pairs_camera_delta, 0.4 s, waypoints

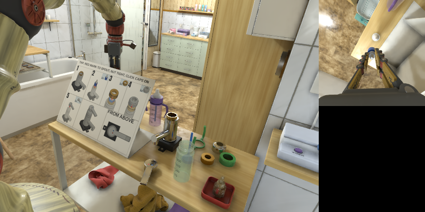R -208 -128 984, -8 89 45, 4 45 -89, 21. Camera 503, 8 -90 -43

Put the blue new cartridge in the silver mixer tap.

position x=+96 y=-29 z=-111 rotation rx=-0.9 ry=+2.7 rz=+1.3 grip=-8
